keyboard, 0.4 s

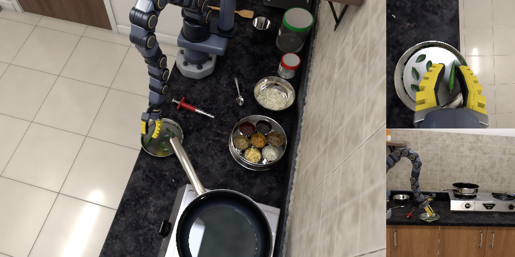R -155 1034 529, -22 81 -54, -92 0 38, 20. Camera 1097, 0 89 46, 100 0 0

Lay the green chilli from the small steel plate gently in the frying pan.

> d3 f31 w17 i2 l1 x6
